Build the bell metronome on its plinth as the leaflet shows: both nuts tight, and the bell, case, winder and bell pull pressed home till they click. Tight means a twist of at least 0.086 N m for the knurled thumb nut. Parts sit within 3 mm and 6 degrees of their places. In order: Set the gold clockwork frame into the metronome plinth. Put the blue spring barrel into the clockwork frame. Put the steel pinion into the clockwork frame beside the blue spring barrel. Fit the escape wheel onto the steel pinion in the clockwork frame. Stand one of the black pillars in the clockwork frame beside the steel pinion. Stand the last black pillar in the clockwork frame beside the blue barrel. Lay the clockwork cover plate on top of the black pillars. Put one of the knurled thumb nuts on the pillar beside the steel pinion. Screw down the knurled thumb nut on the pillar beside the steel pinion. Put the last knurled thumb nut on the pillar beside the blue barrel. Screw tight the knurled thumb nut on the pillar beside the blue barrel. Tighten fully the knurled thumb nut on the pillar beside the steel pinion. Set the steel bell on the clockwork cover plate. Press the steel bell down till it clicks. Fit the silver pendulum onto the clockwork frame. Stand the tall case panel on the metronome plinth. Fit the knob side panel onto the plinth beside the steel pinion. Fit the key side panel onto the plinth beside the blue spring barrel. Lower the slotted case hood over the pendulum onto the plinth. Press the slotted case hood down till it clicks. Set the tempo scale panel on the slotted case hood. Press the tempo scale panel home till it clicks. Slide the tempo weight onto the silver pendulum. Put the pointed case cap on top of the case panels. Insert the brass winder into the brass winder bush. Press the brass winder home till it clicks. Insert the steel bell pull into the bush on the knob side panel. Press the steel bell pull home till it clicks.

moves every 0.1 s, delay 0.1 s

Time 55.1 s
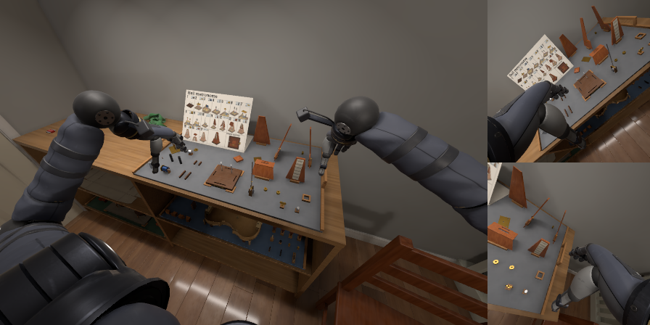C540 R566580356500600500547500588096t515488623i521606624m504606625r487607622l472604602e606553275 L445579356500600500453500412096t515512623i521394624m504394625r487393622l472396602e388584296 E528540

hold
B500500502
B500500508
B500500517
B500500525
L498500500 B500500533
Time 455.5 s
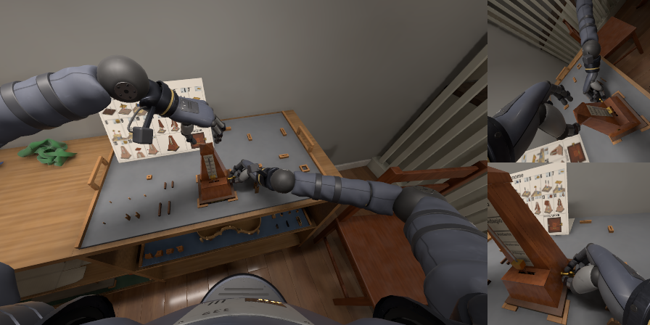C550 R491630346428569495488495599001t513536624i516560626m506544567r490541560l479540554e603587297 L475576343495596527403501478048t515485625i524422626m506422625r490460566l478461560e383539292 E500550

Rt502490501
Rt503492501m500499503r500499503l500499503
R499499498t503492501m500500502r499500502
R503496498t504493501m500500502
R509493497l500500501 L499500500499500500500
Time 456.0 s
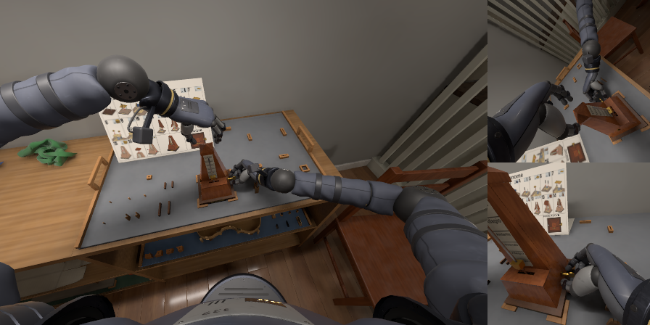C550 R491629346428569494487495599011t515527624i515564626m506543573r490540565l478539559e604586297 L475576343495596527403501478048t515485625i524422626m506422625r490460566l478461560e383539292 E500550

R515495496t502499501r500500501 L499504501491500498500
R518499494t499504500 L499508502483500496500
R514504495t498505500 L500510503481500496500
R506505496 L499511503484500497500
R501503498 L499511501491500499500
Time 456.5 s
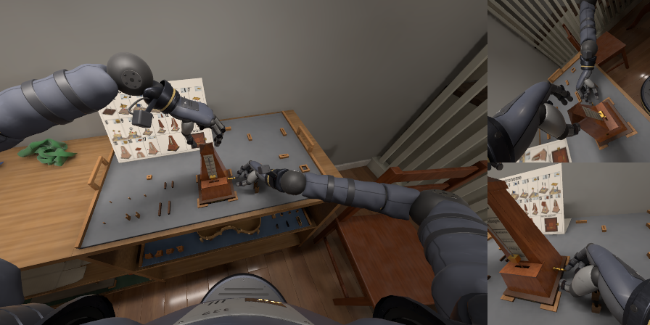C550 R498629344428569495488495599010t516529625i515564626m506543574r490540566l478539559e609585294 L475580343499600505403501478048t515485625i524422626m506422625r490460566l478461560e385541294 E500550

L499511500
hold
L500502499
hold
hold
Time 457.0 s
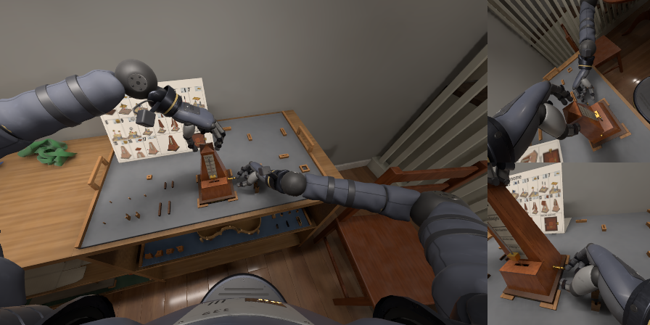C550 R498630344428569494488495599009t515530625i515564626m506543574r490540566l478539559e610585293 L475583343500600500403500477048t515485625i524422626m506422625r490460566l478461560e386543295 E500550

R497500499e498498504
R493500498 Le499498499
R490499498i500499500
R490499498
hold
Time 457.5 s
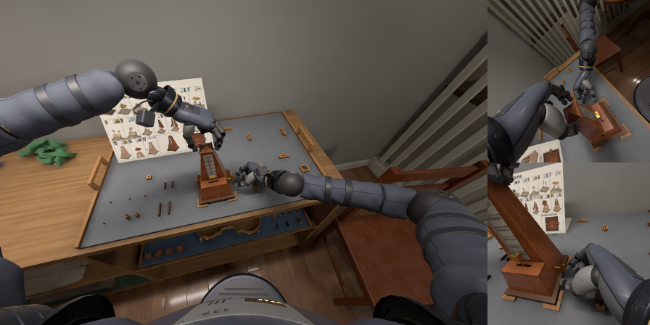C550 R496630344428570495488495599008t515530625i515563625m506543574r490540566l478539559e608585295 L475583343500600500403500477048t515485625i524422626m506422625r490460566l478461560e385543295 E500550

R494500497
R502500499
R511499501
R511500502
hold
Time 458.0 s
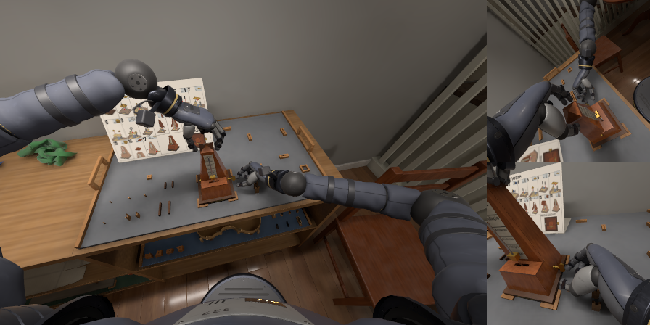C550 R499629344428569495488495599008t515530625i515563626m506543574r490540566l478539559e611584293 L475583343500600500403500477048t515485625i524422626m506422625r490460566l478461560e386543295 E500550

hold
R501500501 L501500500
hold
R497500499 L500500500
R494500498
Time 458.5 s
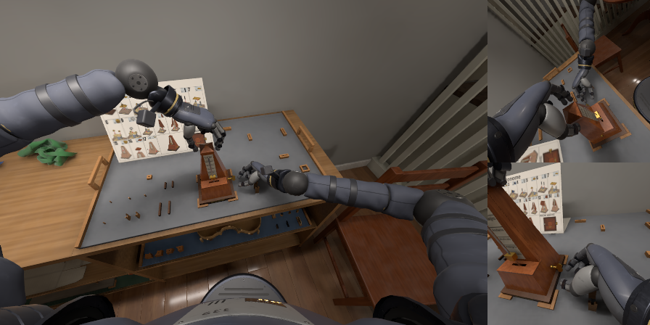C550 R499630344428569494487495599008t515530625i515563626m506543574r490540566l478539559e611584293 L475583343500600500403500477048t515485625i524422626m506422625r490460566l478461560e386543295 E500550

R492500498
R490499498 L499500500
R489499498
R489500497
R489500496i500501500
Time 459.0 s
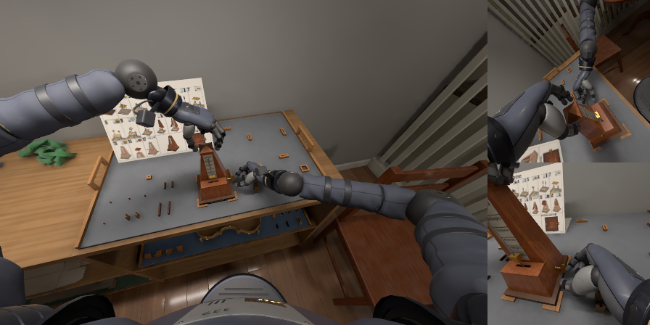C550 R496630344428570495488495599008t515530625i515562625m506543574r490540566l478539559e608586294 L475583343500600500403500477048t515485625i524422626m506422625r490460566l478461560e385543295 E500550

R491499496
R496499497
R501499498
R506500500i500502501
R510500502
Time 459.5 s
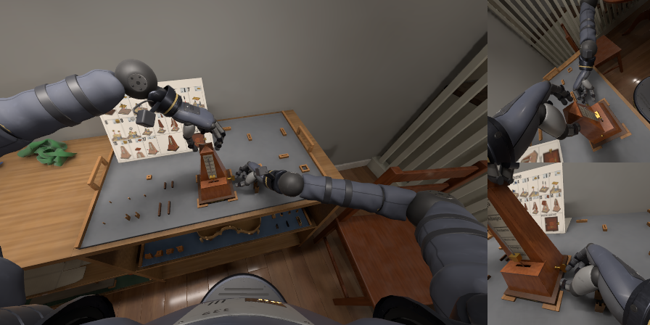C550 R496629344428569495488495599009t515530625i515563625m506543574r490540566l478539559e608586294 L475583343500600500403500477048t515485625i524422626m506422625r490460566l478461560e386543295 E500550

R509500502
Ri500499500
R502500500 L501500500
hold
R500500500
